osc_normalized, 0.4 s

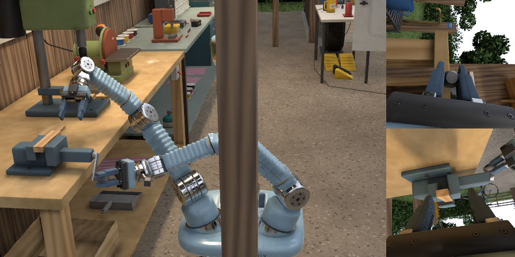R 213 -606 1032, 79 1 -62, -1 100 0, 62. L 445 -429 892, 73 -67 12, -17 -1 99, 25. Camera 1903 157 1636, -92 -17 -35, -16 99 -4

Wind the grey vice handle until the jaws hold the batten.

[0.000, 0.000, 0.000, 0.000, 0.000, 0.000, -0.32, -0.002, -0.001, -0.002, 0.000, 0.006, 0.000, -0.32]
